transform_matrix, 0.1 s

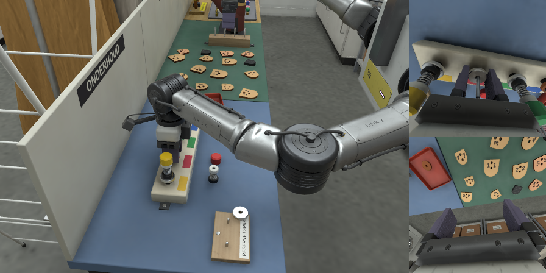R 528 -227 242, 0 0 -100, 0 -100 0, 94. L 640 263 58, 0 0 -100, 1 -100 0, 34. Camera 497 900 608, 8 -79 -61, -99 -10 1
right matrix: 1.000 -0.001 0.000 0.528 -0.001 -1.000 0.000 -0.227 0.000 0.000 -1.000 0.242; gripper: 0.094
left matrix: 1.000 0.006 0.000 0.640 0.006 -1.000 0.002 0.263 0.000 -0.002 -1.000 0.058; gripper: 0.034

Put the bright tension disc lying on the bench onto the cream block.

left matrix: 1.000 0.006 0.000 0.641 0.006 -1.000 0.003 0.263 0.000 -0.003 -1.000 0.057; gripper: 0.049
